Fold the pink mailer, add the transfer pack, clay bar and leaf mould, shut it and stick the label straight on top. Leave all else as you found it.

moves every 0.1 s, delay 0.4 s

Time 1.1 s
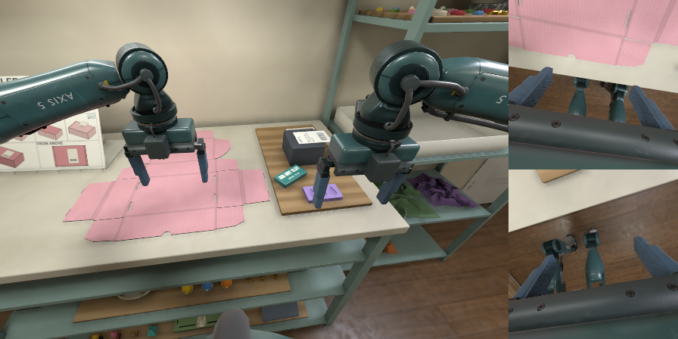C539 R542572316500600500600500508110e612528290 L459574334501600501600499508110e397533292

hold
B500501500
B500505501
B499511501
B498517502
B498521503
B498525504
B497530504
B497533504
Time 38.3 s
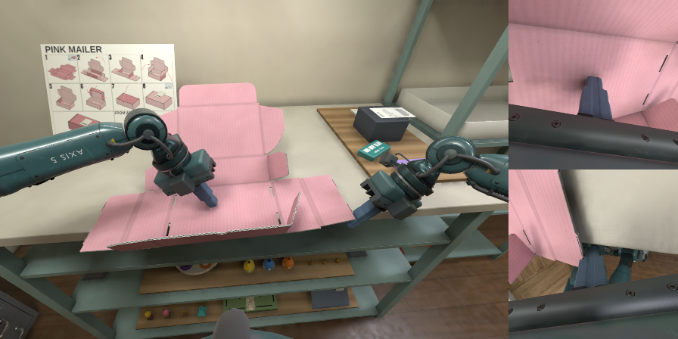C539 R551596324442582499581557513000e628551265 L477591335542590505590458503000e392547289

hold
R494484501503500501500
R488468501506500501500
R481461501507500501500
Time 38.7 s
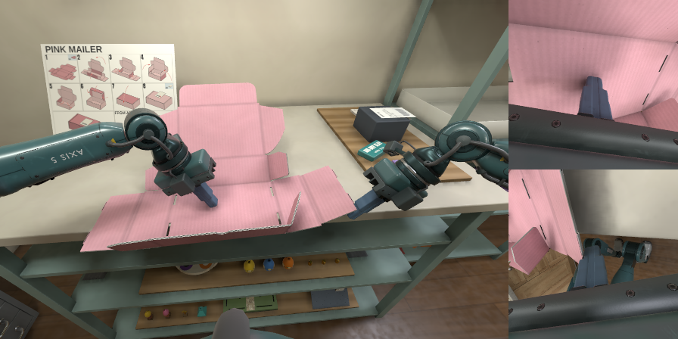C539 R549589324442581501581557515000e628550265 L477591335542590505590457503000e392547289

R476464501507500501500
R471468500
R466472498502500500500
R462478497501500500500e483500533
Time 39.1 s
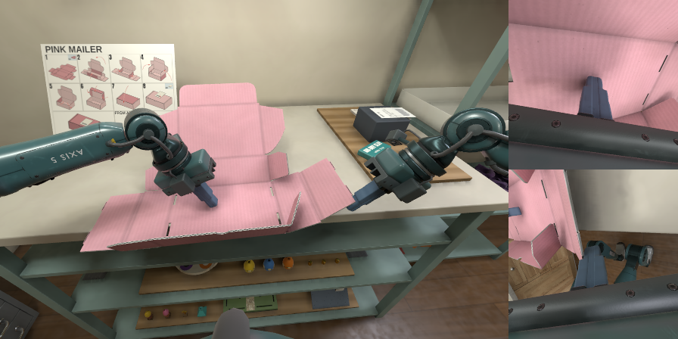C539 R546581324441581506580557518000e628549265 L477591335542590505590457503000e392547289

R460483497e480499534
R458489496e476499535
R457494496e475500533
R460500496
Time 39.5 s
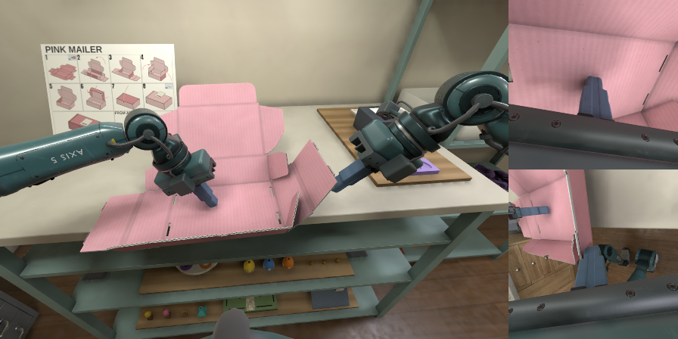C539 R533567323441580511580556521000e624549274 L477591335542590505590457503000e392547289

R467504497
R480504499
R496502501
R521499504
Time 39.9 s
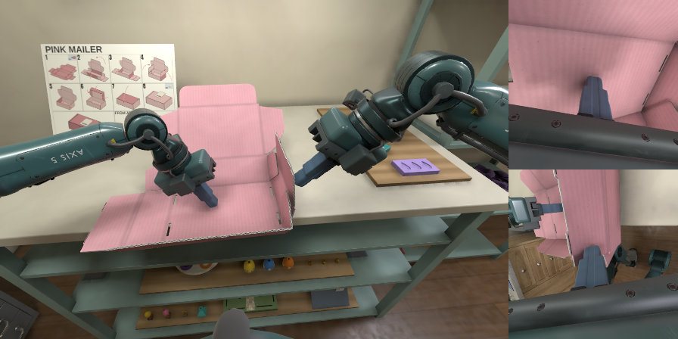C539 R516563321441580511580556521000e614548289 L477592335543590505590457503000e392547289

R541499506
R551505507
R551513507
R548521507499500500500
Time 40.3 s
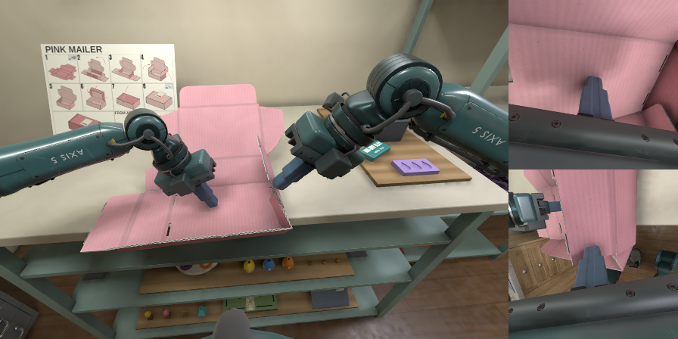C539 R510564320441580510580556521000e608549295 L477592335543590505590457503000e392547289

R545524507 L501507500
R541513506498500499500 L500492500
R534496506498500498500 L498474500
R513477506498500494500 L490463499499498498500
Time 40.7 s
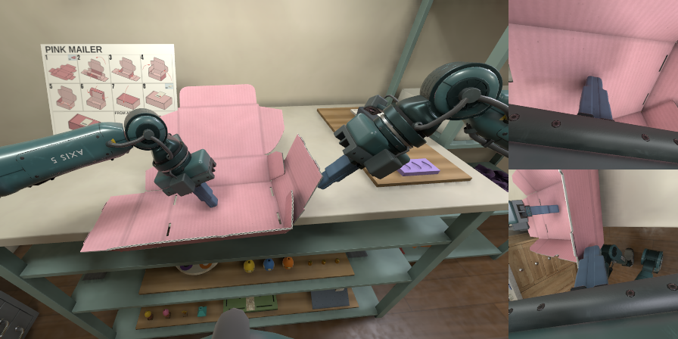C539 R531566322441580511580557521000e621549280 L477592335543590505590457503000e392547289

R492467506498501490500e483495537 L479467497498496496500
R472473507497502488500e472494552 L464477497496494493500
R460485507497502488500e464492555 L453484496495493490500
R453496507497501489500e458492553 L449487496495492489500
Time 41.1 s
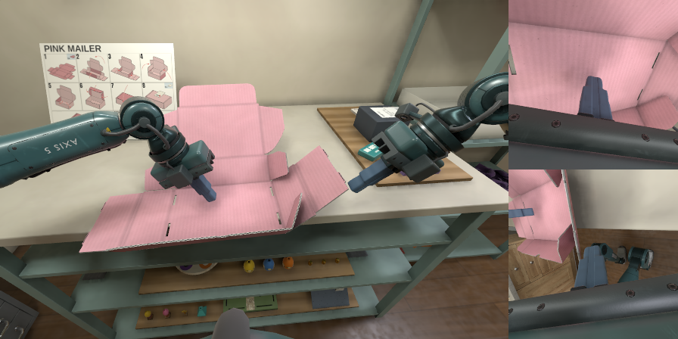C539 R546569324442581509581556520000e627547267 L476584335542591505591458503000e392545289

R450503506498501491500e455493547 L449491498495492490500
R449506506498501491500e453493542 L452497506495492490500
R449506507498501491500e450490538 L455504515494492490500
R449506507498501491500 L458510525494491489500
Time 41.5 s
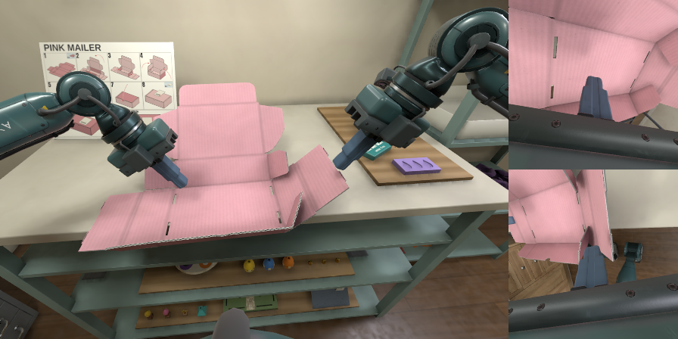C539 R534559327456590506589543516000e617544285 L460575333552585504584448514000e383543280

R451508506499501492500 L462515532495491490500
R455515504499501494500 L463518536495491490500
R461522503499501495500 L467520536495492491500
R469533501 L480527535497494494500
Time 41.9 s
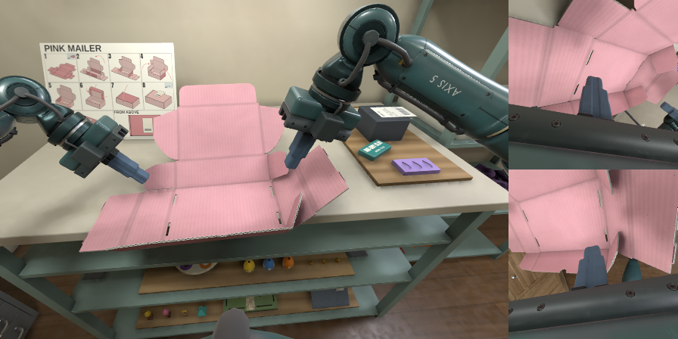C539 R513561330469595503594531514000e597541304 L440574337563577504573438528000e374545268

R475541500500500499500 L495532531499497497500
R479547499 L502523519500499499500
R482547498500500500500 L502510507
R488538498 L500501501
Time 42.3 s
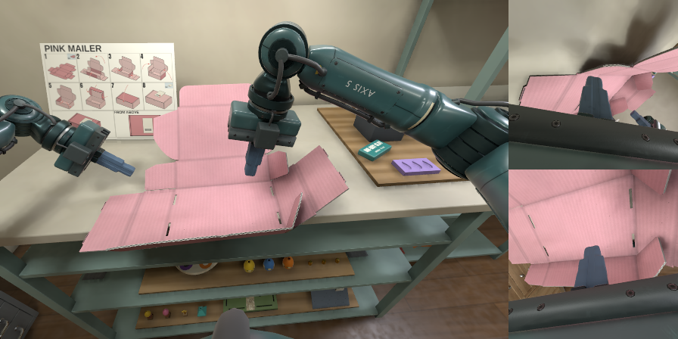C539 R495568331478598501597522512000e578539313 L426582352574567507560431541000e378550272

R493528499
R498521500
R499516500
R500513500
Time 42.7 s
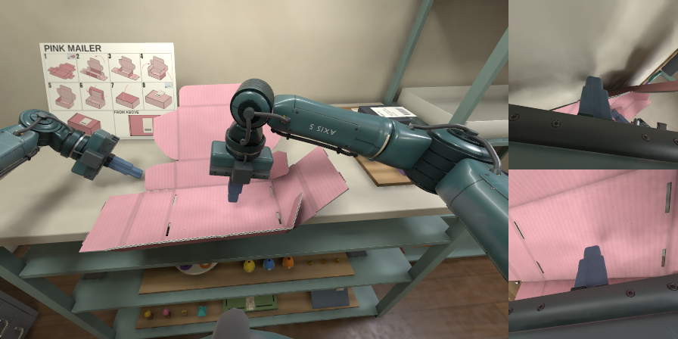C539 R486587331479598501597521512000e571547314 L426589359575566508557430542000e383554279

hold
hold
hold
hold
